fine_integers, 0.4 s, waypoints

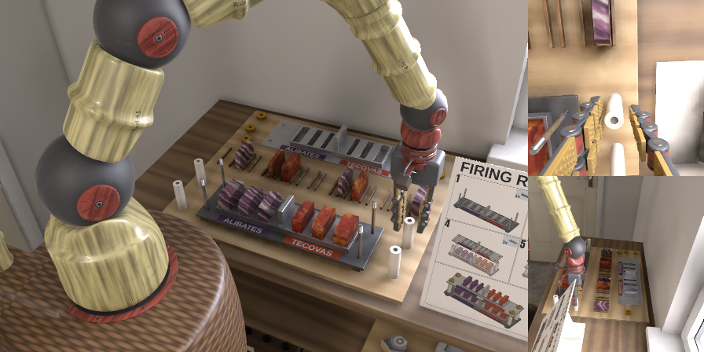R 515 -340 87, 0 0 -100, -4 -100 0, 32. Base. Camera -388 -516 956, 67 38 -63, 44 -90 -8
51505,-33954,8666,-31387,571,34,3242,0,0,0

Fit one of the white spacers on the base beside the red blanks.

51489,-33842,8446,-31396,571,1,45,17,-4,0
